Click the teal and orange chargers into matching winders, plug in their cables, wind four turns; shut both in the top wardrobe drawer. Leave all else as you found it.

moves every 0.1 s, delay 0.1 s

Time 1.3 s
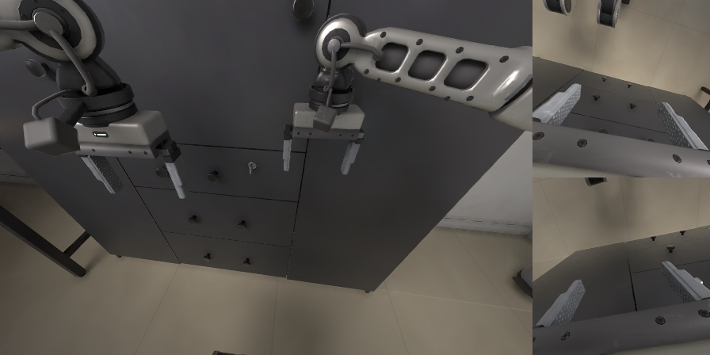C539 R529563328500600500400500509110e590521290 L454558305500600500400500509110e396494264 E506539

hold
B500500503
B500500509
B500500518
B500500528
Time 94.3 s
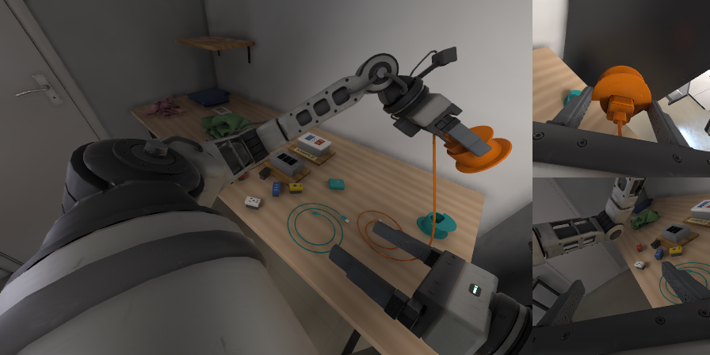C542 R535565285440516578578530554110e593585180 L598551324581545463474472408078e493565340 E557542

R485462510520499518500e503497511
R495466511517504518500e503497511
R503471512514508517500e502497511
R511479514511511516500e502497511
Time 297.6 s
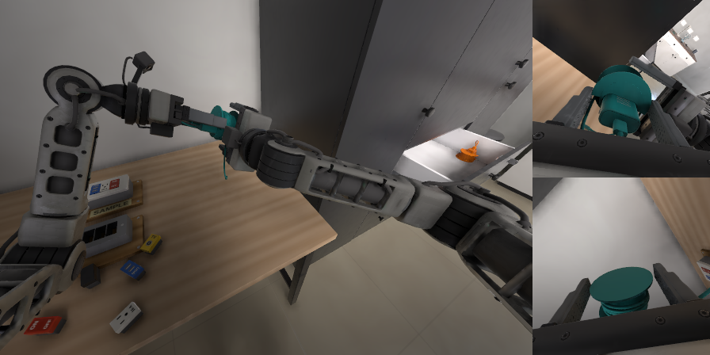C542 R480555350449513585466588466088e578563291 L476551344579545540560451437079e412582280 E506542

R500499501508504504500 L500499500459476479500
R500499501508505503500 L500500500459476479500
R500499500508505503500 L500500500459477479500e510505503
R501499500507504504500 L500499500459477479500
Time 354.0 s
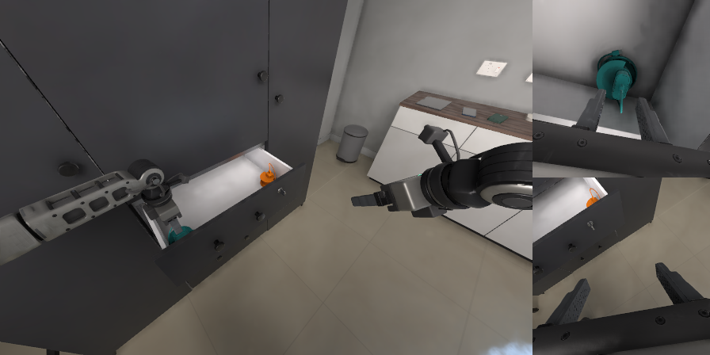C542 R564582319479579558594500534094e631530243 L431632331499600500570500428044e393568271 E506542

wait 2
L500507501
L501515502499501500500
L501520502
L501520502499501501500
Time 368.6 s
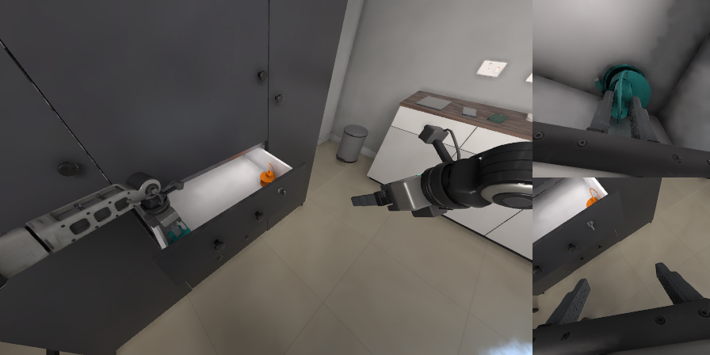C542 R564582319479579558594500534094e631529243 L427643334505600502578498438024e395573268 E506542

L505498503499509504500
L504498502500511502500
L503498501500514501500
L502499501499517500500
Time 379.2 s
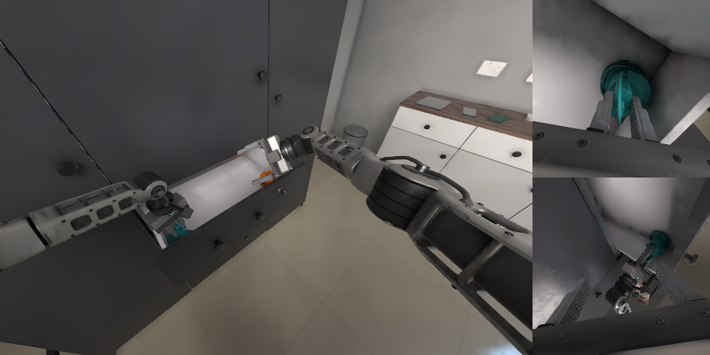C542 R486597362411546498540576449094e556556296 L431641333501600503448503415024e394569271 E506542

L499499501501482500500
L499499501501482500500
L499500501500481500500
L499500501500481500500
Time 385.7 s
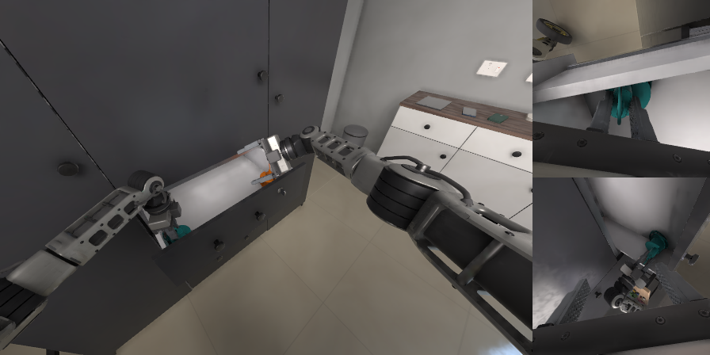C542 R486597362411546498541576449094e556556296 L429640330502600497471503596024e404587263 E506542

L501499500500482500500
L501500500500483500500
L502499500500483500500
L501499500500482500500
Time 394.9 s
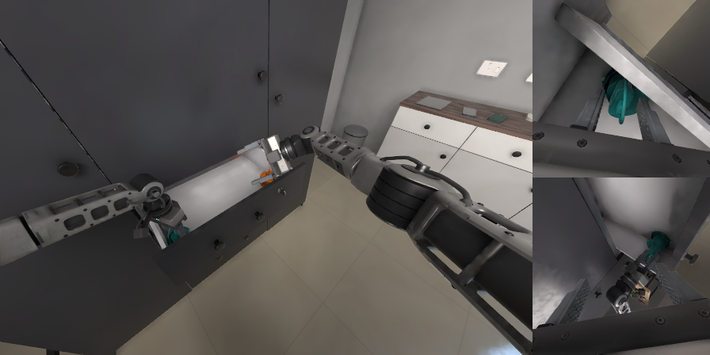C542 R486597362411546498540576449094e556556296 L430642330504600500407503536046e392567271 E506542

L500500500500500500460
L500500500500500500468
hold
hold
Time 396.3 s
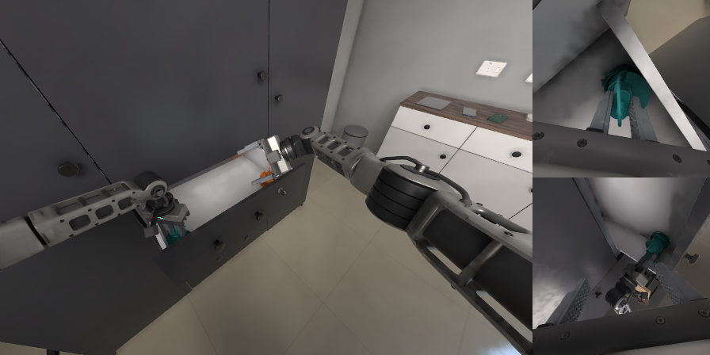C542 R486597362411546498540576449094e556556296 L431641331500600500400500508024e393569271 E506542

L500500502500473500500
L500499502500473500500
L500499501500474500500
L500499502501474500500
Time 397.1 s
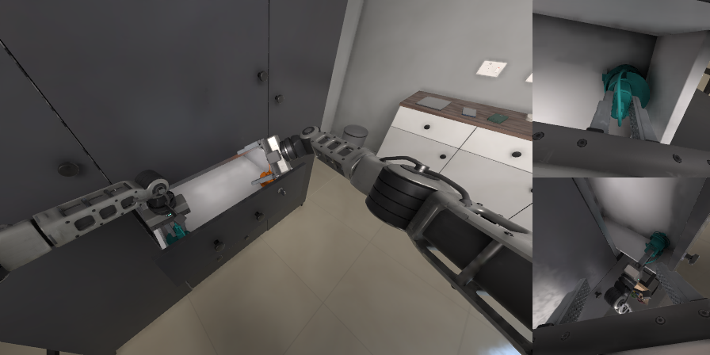C542 R486597362411546498541576449094e556556296 L431641332500600500425500434024e395571271 E506542

L499500502500474500500
L499500501500474500500
L499499501500473500500
L499499501500473500500
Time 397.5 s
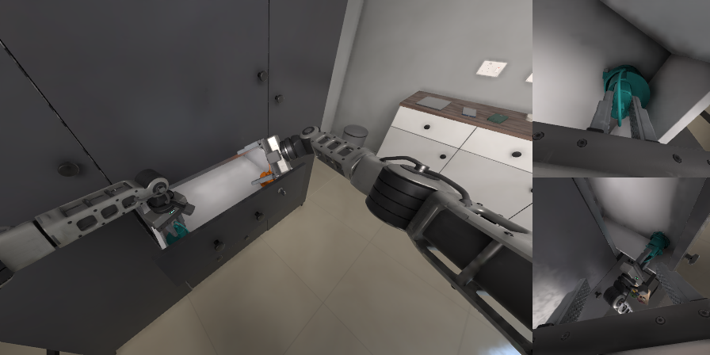C542 R486597362411546498541576449094e556556296 L430641333500600500451500413024e396573271 E506542

L499499501500474500500
L499500501500474500500
L498500501500473500500e503507498
L498499501500473500500
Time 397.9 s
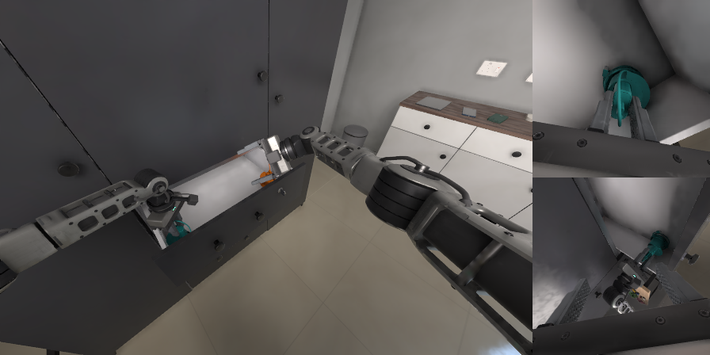C542 R486597362411546498540576449094e556556296 L430641333500600500494500400024e396574270 E506542

L498499500500474500500
L499499500500474501500
L499500500500474501500
L498500500500474500500
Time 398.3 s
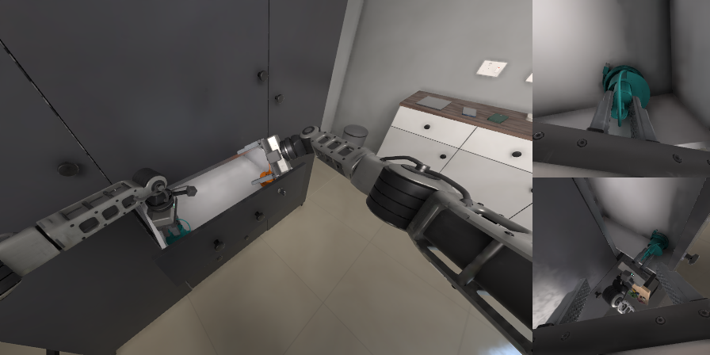C542 R486597362411546498541576449094e556556296 L429640334500600500534500406024e397576269 E506542

L498499500500474500500
L499499499500476500500
L499499499500478500500
L499500500500484500500
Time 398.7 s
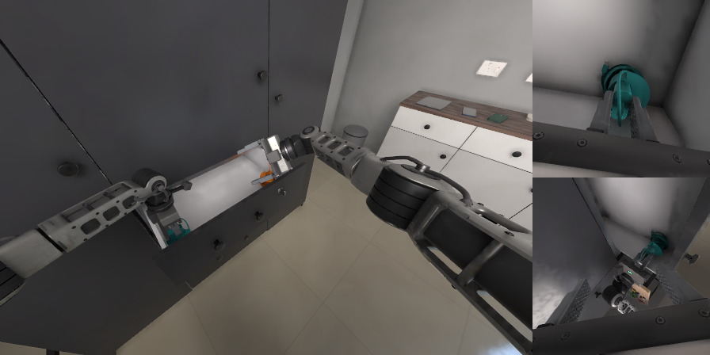C542 R486597362411546498540576449094e556556296 L428640333500600500567500425024e398577269 E506542

L499500500500490500500
L500499500500495500500
hold
L500499500
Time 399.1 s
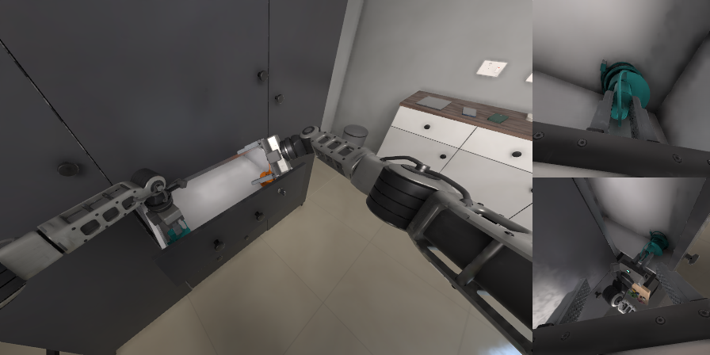C542 R486597362411546498540576449094e556556296 L428641333500600500579500438024e398578268 E506542

hold
hold
hold
hold
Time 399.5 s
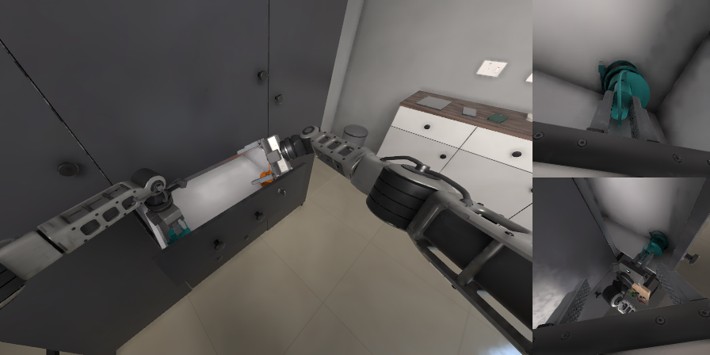C542 R486597362411546498540576449094e556556296 L428640333500600500579500438024e398578268 E506542

hold
hold
hold
hold
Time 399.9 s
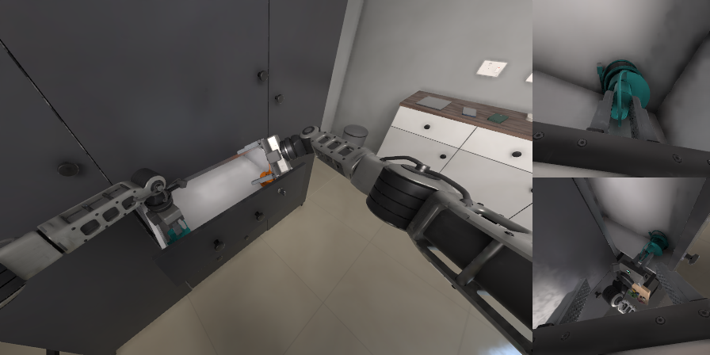C542 R486597362411546498540576449094e556556296 L428640333500600500579500438024e398578268 E506542

hold
hold
hold
hold
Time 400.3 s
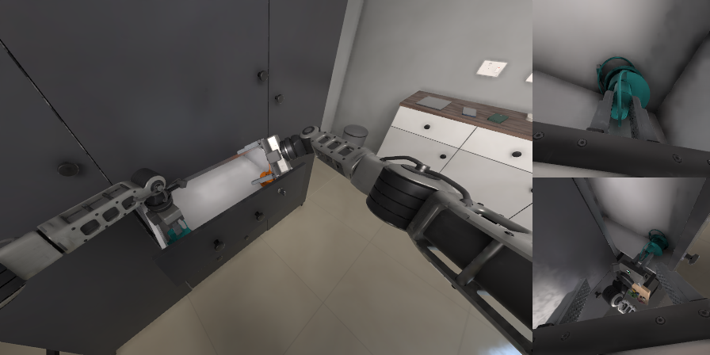C542 R486597362411546498540576449094e556556296 L428640333500600500579500438024e398578268 E506542

hold
hold
hold
hold
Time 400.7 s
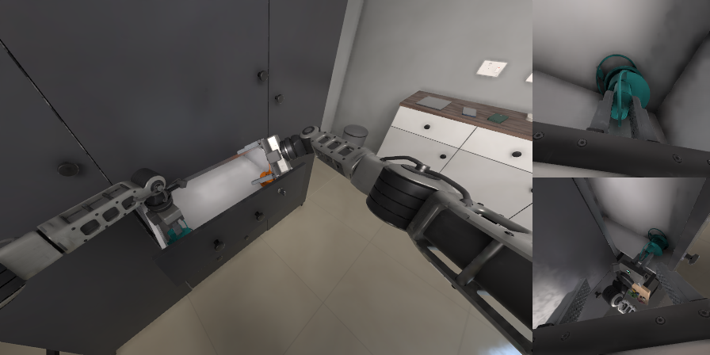C542 R486597362411546498540576449094e556556296 L428640333500600500579500438024e398578268 E506542

hold
hold
hold
hold
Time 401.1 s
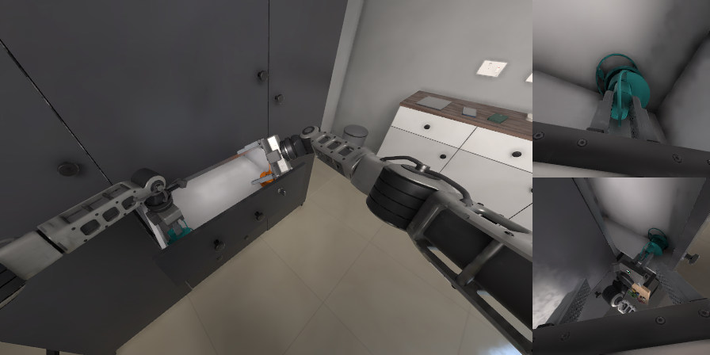C542 R486597362411546498540576449094e556556296 L428640333500600500579500438024e398578268 E506542

hold
L500500500500496500500
L500500500500491500500
L500499499500485501500
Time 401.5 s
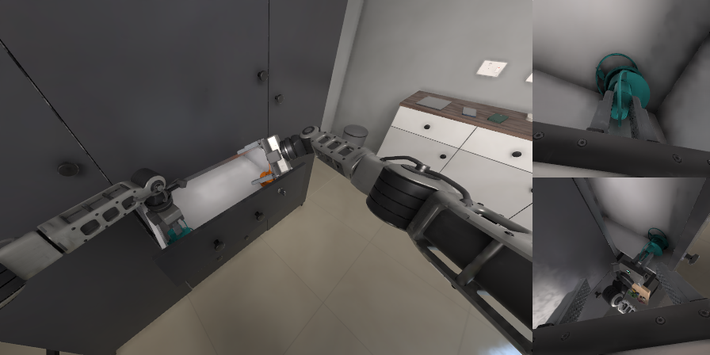C542 R486597362411546498540576449094e556556296 L428640333500600500580500440024e398578268 E506542

L499499499501480501500
L499500499501476500500
L499500499500474500500
L499499499500474500500e505507497
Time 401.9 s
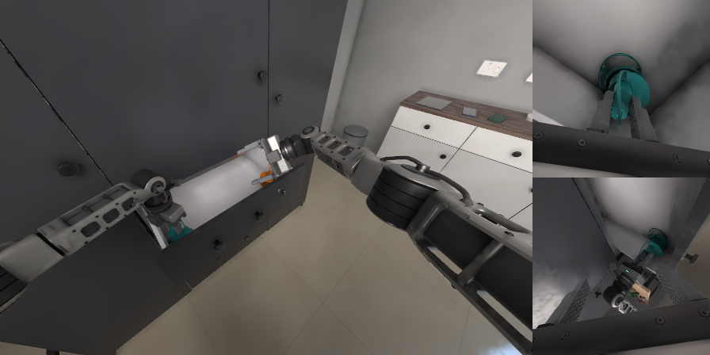C542 R486597362411546498540576449094e556556296 L428640333499600501594501465024e398579267 E506542

L498499499500474500500
L499500498500474500500
L499500499500474500500
L500499498500474500500
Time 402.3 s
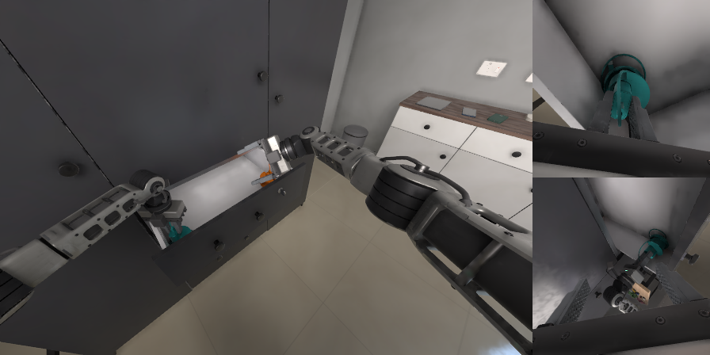C542 R486597362411546498540576449094e556556296 L427641333499600500600501504024e400582266 E506542

L500499498500474500500
L500499498500474500500
L500500498500473500500
L500500498500473500500
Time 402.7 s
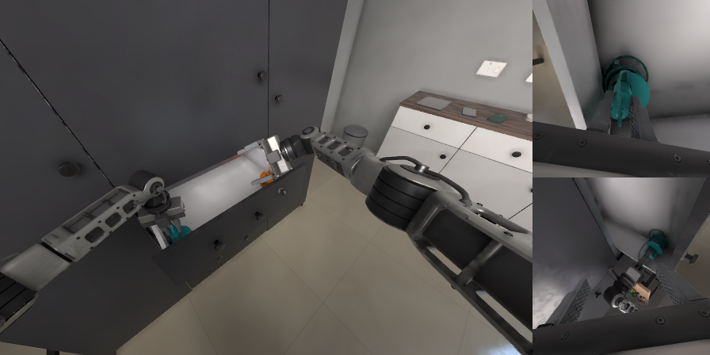C542 R486597362411546498540576449094e556556296 L427641332499600500593501537024e401584265 E506542

L500499499500474500500
L501499499500474500500
L501500498499474500500e507509497
L500500498499474500500
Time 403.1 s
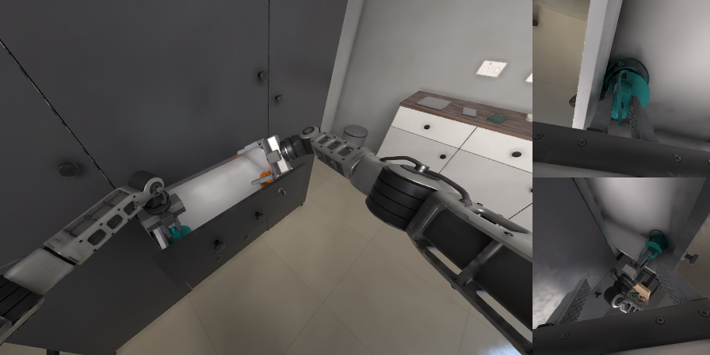C542 R486597362411546498541576449094e556556296 L427641331499600500571501571024e403586264 E506542

L501499499500474500500
L501499499500473501500
L502500498500473500500e503503498
L501499499500474500500e499500499
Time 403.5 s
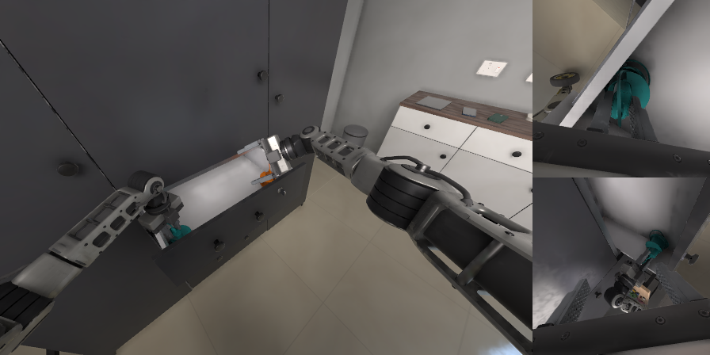C542 R486597362411546498541576449094e556556296 L428640331499600499533501594024e406589263 E506542

L501499499500474500500
L501499499500474500500e502502498
L502500499500474500500e499499499
L502500500500473500500
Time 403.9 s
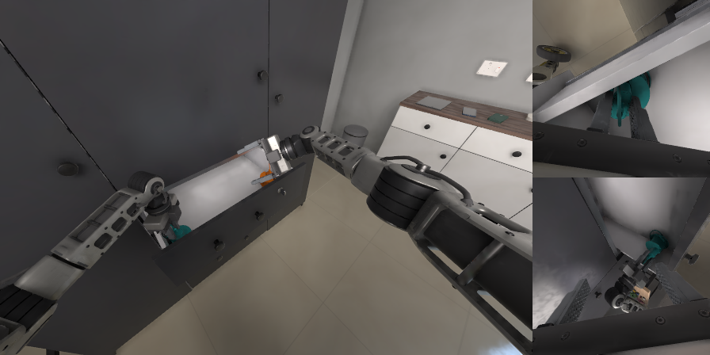C542 R486597362411546498540576449094e556556296 L428640330500600499494501600024e407590262 E506542

L502499500500473500500
L502499499500474500500e500500499
L501500499500474500500
L501499500500474500500
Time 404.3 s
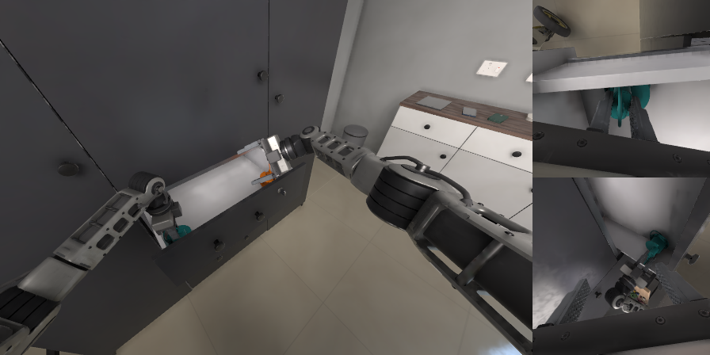C542 R486597362411546498540576449094e556556296 L429640330500600499455501589024e407591262 E506542

L502500500500474500500
L502499501500476500500
L502499500500479500500
L501499500500484500500
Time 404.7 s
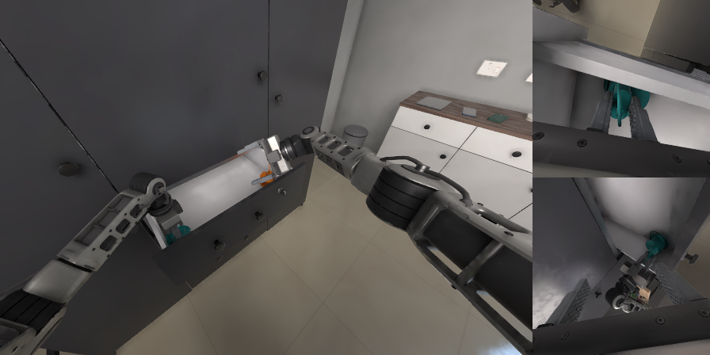C542 R486597362411546498540576449094e556556296 L430641330501600499425501566024e410593261 E506542

L501500500500489500500
hold
hold
hold
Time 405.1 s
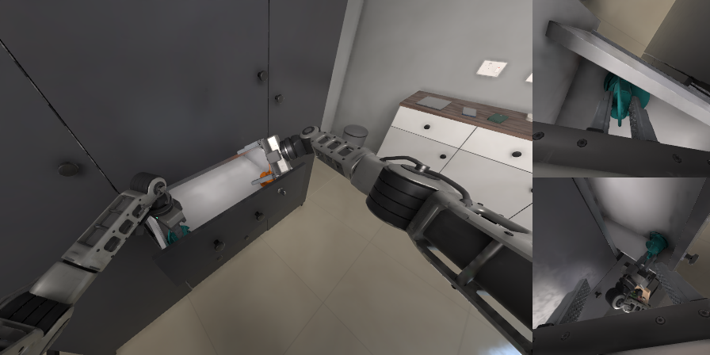C542 R486597362411546498540576449094e556556296 L430641330501600499415501552024e412594261 E506542

hold
hold
hold
hold
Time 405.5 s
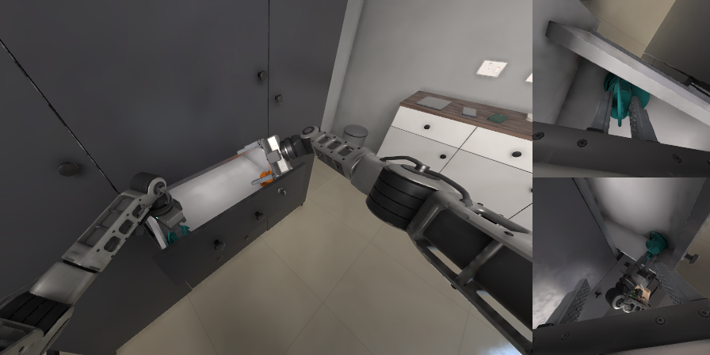C542 R486597362411546498540576449094e556556296 L430641330501600499415501552024e412594261 E506542

hold
hold
hold
L500502500500498500500
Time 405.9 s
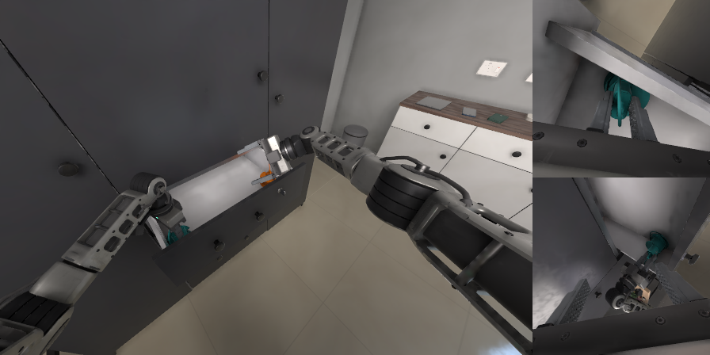C542 R486597362411546498540576449094e556556296 L430641330501600499415501552024e412594261 E506542

L500504500500496500520
L500504500
hold
hold
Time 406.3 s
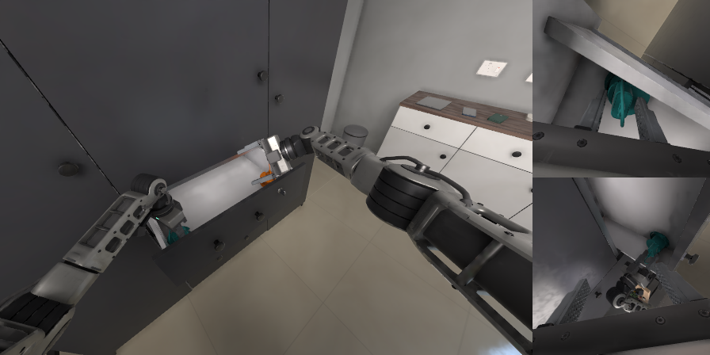C542 R486597362411546498540576449094e556556296 L430642330501600499413501549044e412594261 E506542

L501498500
L501490500
L500479500
L499466500
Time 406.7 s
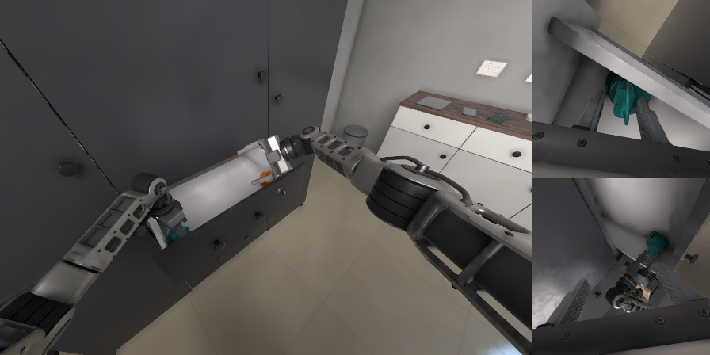C542 R486597362411546498540576449094e556556296 L430640330501600499413501549044e412594261 E506542

L500459500500500500540
L500465500500499500540
L500476500500503500529
L500488500500523500500
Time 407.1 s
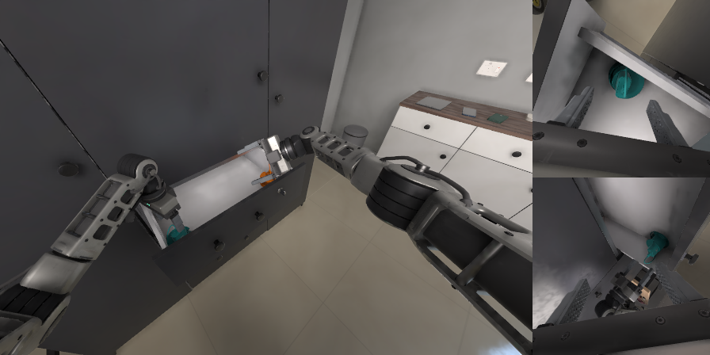C542 R486597362411546498540576449094e556556296 L430626330501600500413501549076e410591264 E506542

L500496501500544500500e476479504
L500500500500554500500e470471504
L499500499500555500500e475472504
L500500500500555499500
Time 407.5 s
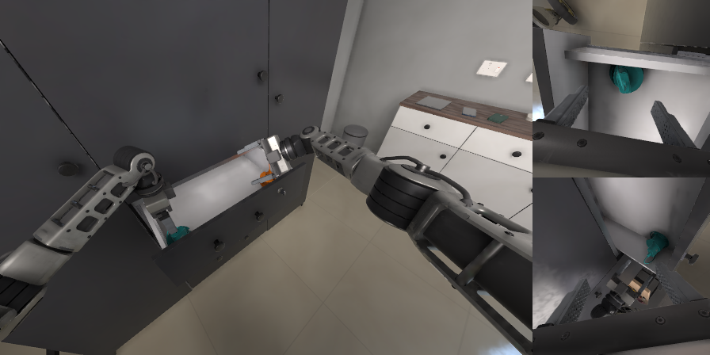C542 R486597362411546498540576449094e556556296 L430622330500600500451500587090e401583266 E506542

L500500500500555499500
L500500500500555499500
L500500500501555499500
L500500500501555500500
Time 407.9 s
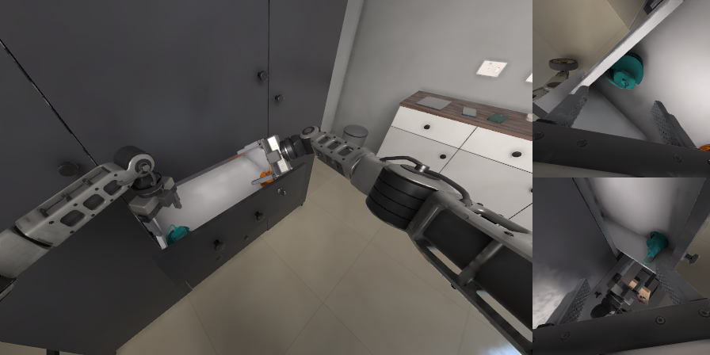C542 R486597362411546498540576449094e556556296 L430622330501600499531501595090e396576267 E506542

L500500500501555500500
L500500500500555500500
L500500500500555500500
L500500500500556499500
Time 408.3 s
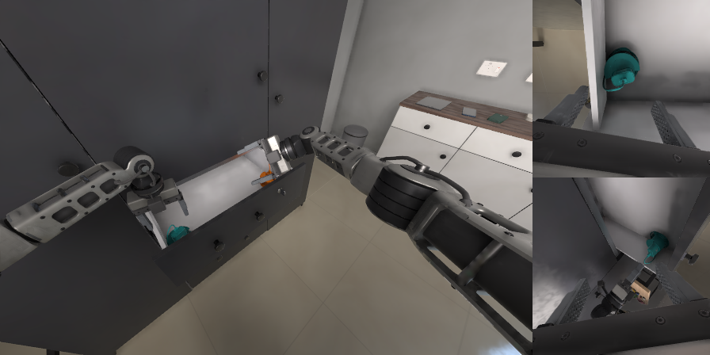C542 R486597362411546498540576449094e556556296 L430622330501600500586500551090e393571268 E506542

L500500500501556499500
L500500500501555500500
L500500500500551500500
L500499501500532500500
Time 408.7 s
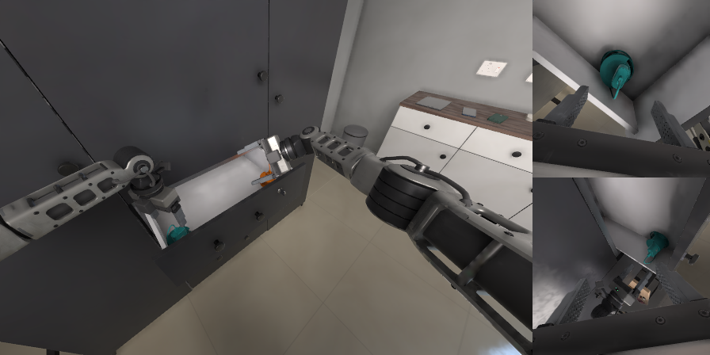C542 R486597362411546498540576449094e556556296 L430622330501600500596499471090e391568269 E506542

L500500500500512500500
hold
hold
L500500500500521500500
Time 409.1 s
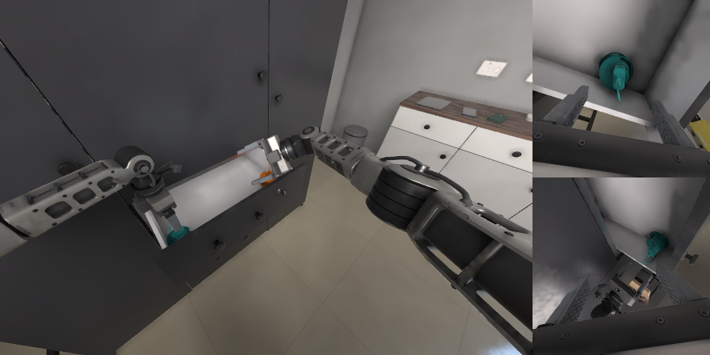C542 R486597362411546498540576449094e556556296 L430622330500600500577499436090e391567269 E506542

L500500500500543499500
L500500500500551499500
L500500500501551500500
L500500500501552500500
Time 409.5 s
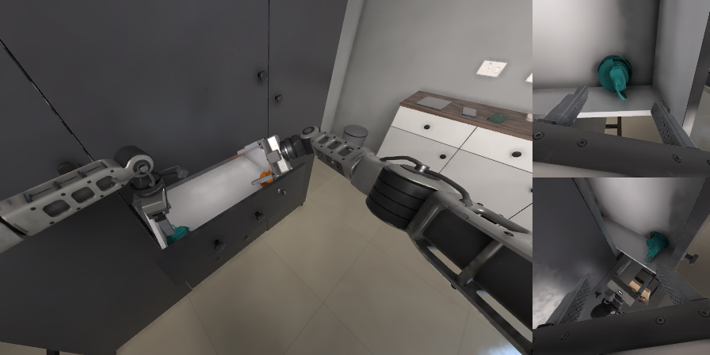C542 R486597362411546498540576449094e556556296 L430622330501600499537499407090e390565270 E506542

L500500500500552500500
L500500500500552500500
L500500500500552500500
L500500500500551499500
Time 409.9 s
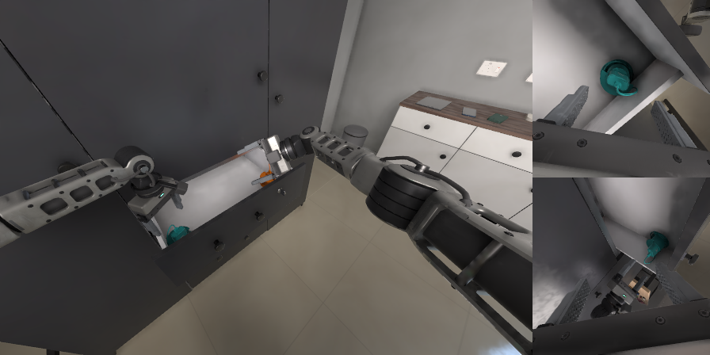C542 R486597362411546498540576449094e556556296 L430622330500600500461500408090e390563270 E506542

L500500500500551499460
L499500500501552500460
L500500500501552500470
L500499500500552500500
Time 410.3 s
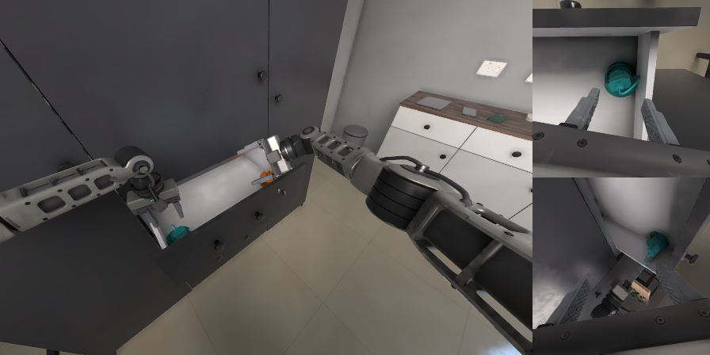C542 R486597362411546498540576449094e556556296 L430622330501600500408501461050e389561271 E506542

L500502500500549500500
L499513502499534499500
L499525503498518498500
L499535502498509498500
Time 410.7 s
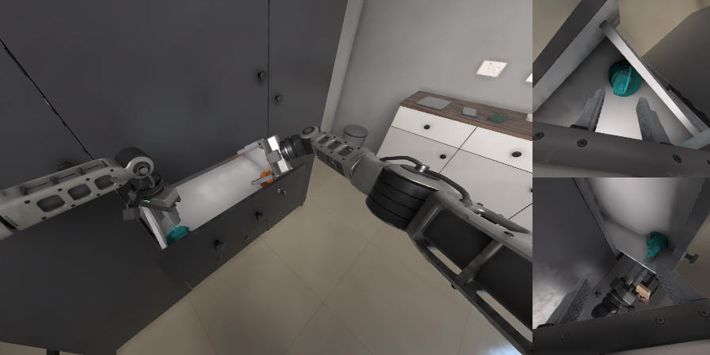C542 R486597362411546498540576449094e556556296 L430624331501600499404501527046e389560271 E506542

L499540502499505498500
L500534501500502499500
L500523500
L500511500
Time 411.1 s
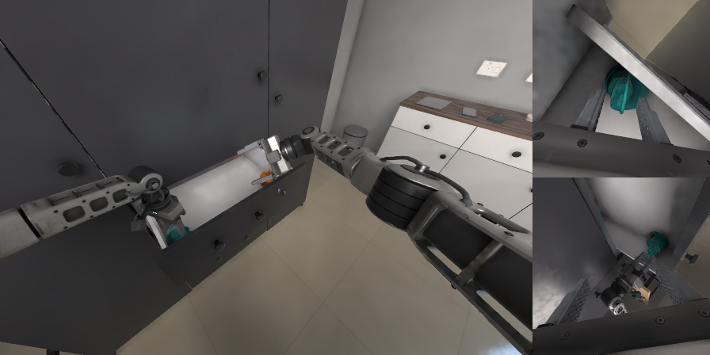C542 R486597362411546498541576449094e556556296 L430639331504600497407505536046e393566273 E506542

hold
L500500500
L500500499500500500460
L500500500500500500460
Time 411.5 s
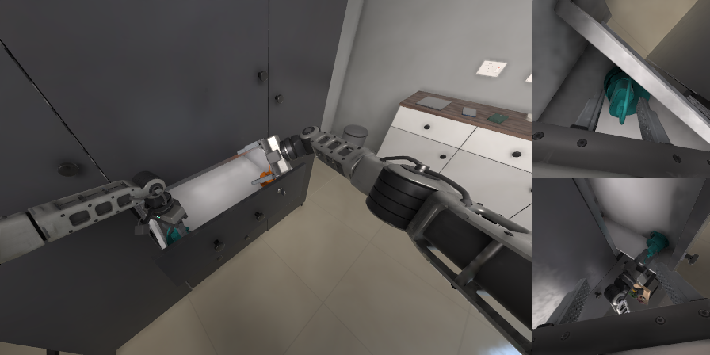C542 R486597362411546498540576449094e556556296 L429642331503600497407504535046e393567273 E506542

L500500500500500500460
L500500500500500500490
L500500500500500500490
L500500500500500500490
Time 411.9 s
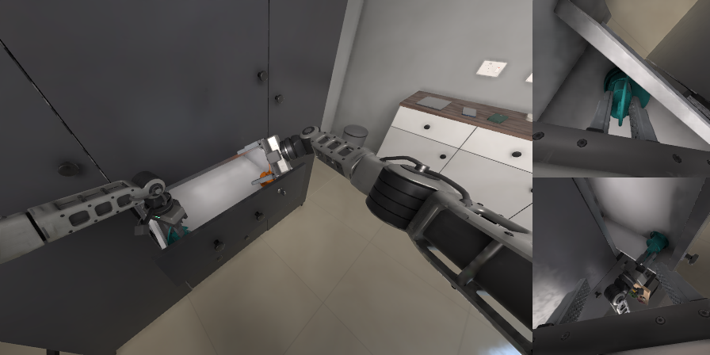C542 R486597362411546498540576449094e556556296 L429642331503600497407504536024e393567273 E506542

hold
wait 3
L501497499502497502500
L502495498503493503500
L502496498502487503500
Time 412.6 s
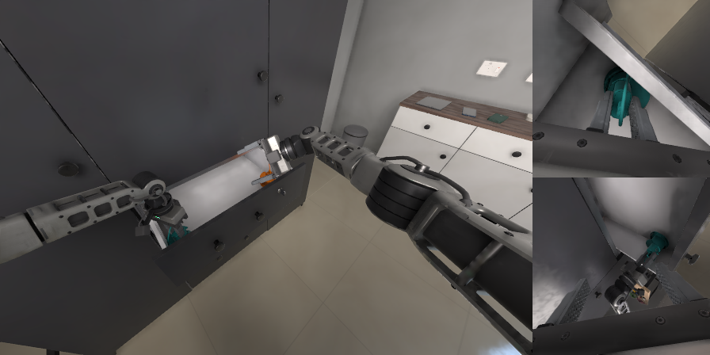C542 R486597362411546498541576449094e556556296 L430642331502600498406503534024e393567272 E506542

L502498500501481501500
L502499501500476500500
L501499502500474500500
L501499502500473500500e503507499
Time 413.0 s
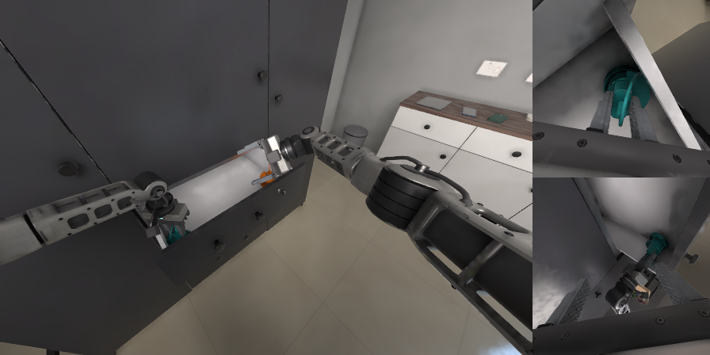C542 R486597362411546498541576449094e556556296 L431641331500600500400500503024e393567272 E506542

L501499502500473500500
L500500501500473500500
L500499502500473500500
L500499501500473500500
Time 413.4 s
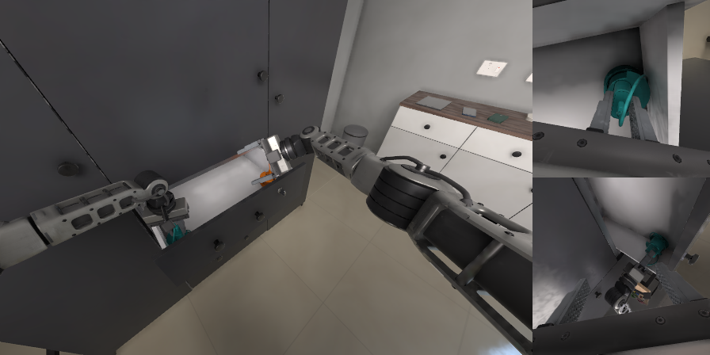C542 R486597362411546498541576449094e556556296 L431641332500600500407500463024e394569271 E506542

L500499502500473500500
L500500502500473500500
L500500502500473500500
L499499501500473500500
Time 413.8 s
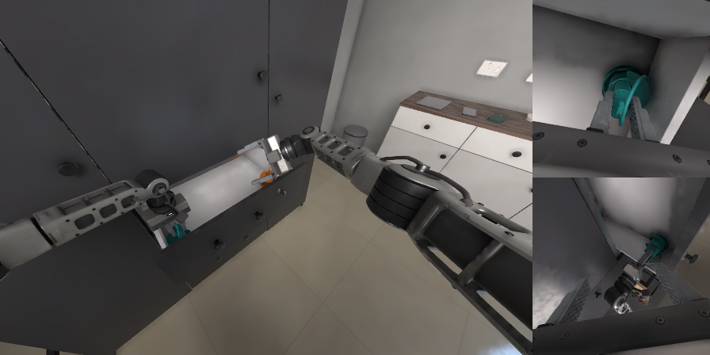C542 R486597362411546498541576449094e556556296 L431641332500600500426500433024e395571271 E506542

L499499501500473500500
L499499502500473500500
L499500501500473500500
L499500501500473500500
